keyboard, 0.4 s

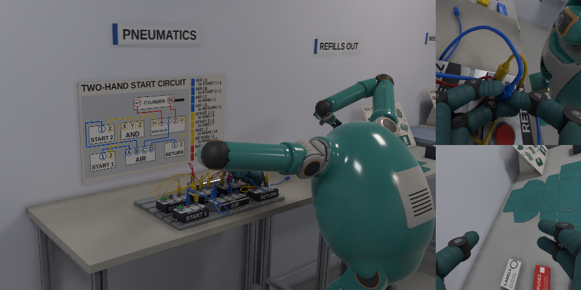R 534 413 2206, 31 42 85, 81 36 -47, 70, tips 0 -44 144, 12 43 146, -12 43 145. L 180 561 1739, 81 49 33, 52 -34 -78, 0, tips 0 8 129, 12 -13 131, -12 5 128. Base. Camera 1489, 0 24 97, 100 -2 0

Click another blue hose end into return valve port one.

R> x1 L> f6 w1
